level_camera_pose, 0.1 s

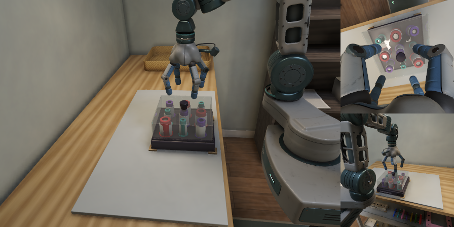R 41 346 740, 0 100 1, -91 0 -40, 105, tips 0 -62 158, 61 0 158, 0 62 158, -59 0 158. Base. Camera 552, -2 52 85, 100 4 0
R510587435500600501409500460105t500500500i500500500m500500500r500500500 B500500500

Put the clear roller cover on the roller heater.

R514575440500600500409500460160t500470500i529500500m500531500r466500499
